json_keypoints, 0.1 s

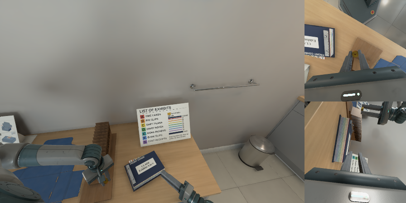R 454 85 102, 34 94 -5, 2 5 100, 24. L 307 372 108, 0 0 -100, -91 41 0, 24. Base. Camera 136 33 852, 75 29 -59, 36 -93 0
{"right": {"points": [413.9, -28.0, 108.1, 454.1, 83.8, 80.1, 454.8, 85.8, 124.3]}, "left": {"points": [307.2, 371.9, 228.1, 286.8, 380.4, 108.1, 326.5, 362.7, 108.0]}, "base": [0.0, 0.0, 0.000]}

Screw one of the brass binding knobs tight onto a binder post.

{"right": {"points": [413.8, -27.8, 108.1, 454.0, 83.9, 80.2, 454.7, 86.0, 124.3]}, "left": {"points": [331.6, 346.0, 234.9, 313.8, 349.9, 114.9, 350.1, 341.8, 115.0]}, "base": [0.1, 0.0, 0.000]}
